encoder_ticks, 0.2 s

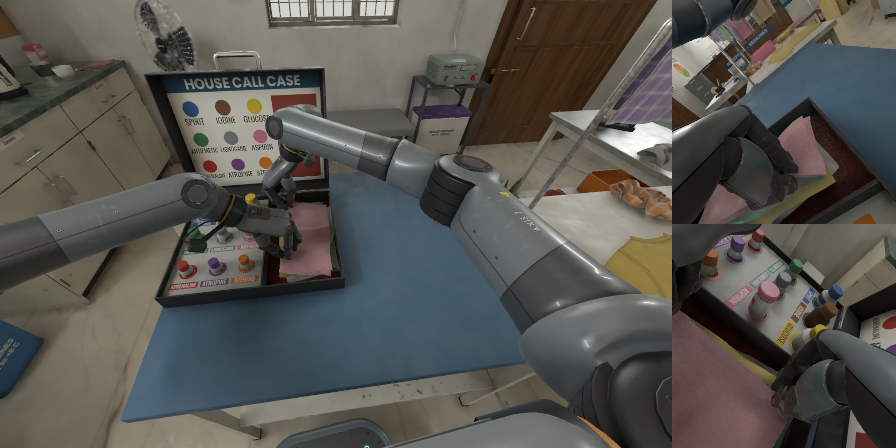R joints 80 27 -64 62 96 -73 -40, 657 11 53, -1 -20 -98, 7 98 -20, 0, tips 18 42 123, 24 55 125, 6 43 122, -14 43 56. L joints 65 64 -65 115 117 -47 -44, 488 24 53, -2 -20 -98, 6 98 -20, 0, tips 15 -34 123, 23 -47 124, 6 -48 122, -14 -43 56. Torso joints 543. Base. Head -11 46. Camera 129 -15 499, 68 -14 -72, -20 -98 0
2953,2353,1318,2750,3143,1219,1598,0,18,42,123,24,55,125,6,43,122,-14,43,56,2787,2779,1304,3353,3375,1511,1548,0,15,-34,123,23,-47,124,6,-48,122,-14,-43,56,543,0,0,2048,1918,2569

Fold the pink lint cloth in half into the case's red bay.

2952,2343,1316,2742,3140,1223,1598,0,19,58,116,23,46,121,6,39,120,-13,42,56,2776,2785,1306,3354,3378,1515,1541,0,18,-50,117,22,-38,120,6,-44,120,-13,-42,57,543,0,0,2048,1918,2569
